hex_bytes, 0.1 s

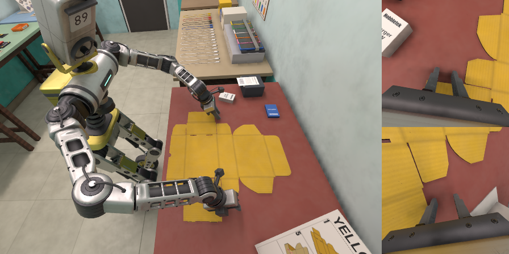R 103 706 192, 47 88 -1, 88 -47 -2, 39. L 99 715 674, 47 88 -1, -3 0 -100, 30. Base. Camera 731, -5 77 64, 100 7 0

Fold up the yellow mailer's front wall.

7FB7E77EE800800800A3B7E88037EF800800800BAA800800800
